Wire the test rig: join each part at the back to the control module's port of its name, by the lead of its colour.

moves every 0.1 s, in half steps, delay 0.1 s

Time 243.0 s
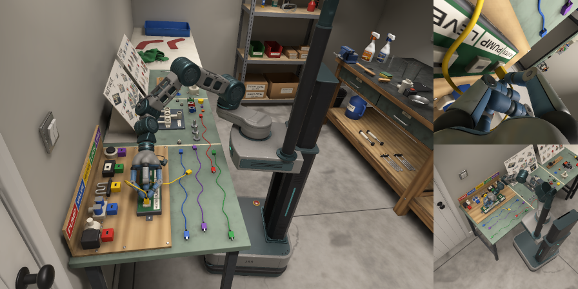C537 R451689424512557419512418444000t500521629i510500655m500481596r491500655e477609515

R500506500
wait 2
Ri509500500r491500500
hold
Ri509500500r491500500
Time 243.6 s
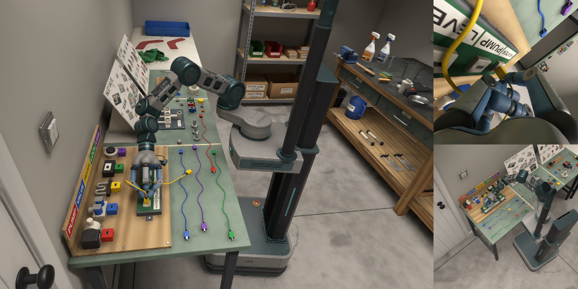C537 R451689424512558419512418443000t500521629i510500654m500481596r489500654e478608515

Ri509500499r491500499
Ri509500499r495500500
Ri505500501r498500501
Ri501500503r500500502
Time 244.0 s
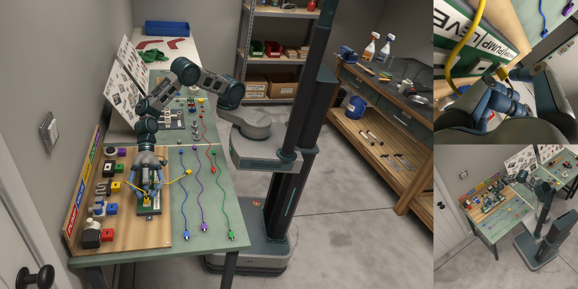C537 R451690424512558419512419443000t500521629i522500653m500481596r479500654e478609515

Ri497500503r501500502
Ri497500502
hold
Rr500500501
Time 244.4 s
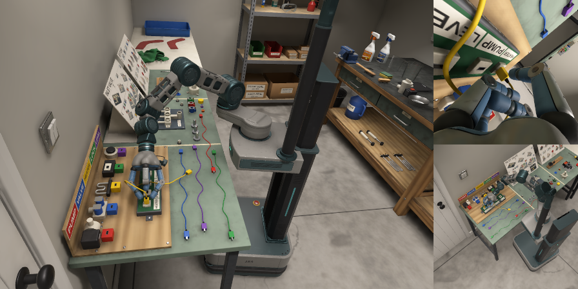C537 R451690424512558420512419443000t500521629i520500657m500481596r480500657e478609515

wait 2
R499496506
R499490514
R497474528
R494458540503502503500
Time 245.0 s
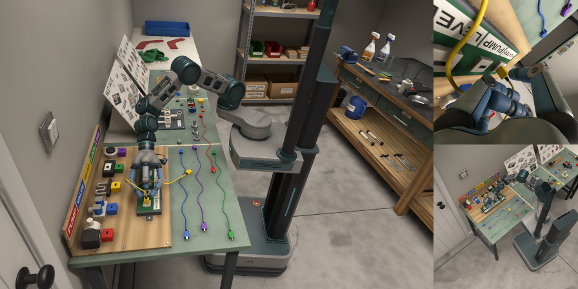C537 R451688427512558420512419443000t500521629i520500657m500481596r480500657e478607518

R495440544511504513500
R499430543521510522500
R510428533536526528500
R521438530547544526500
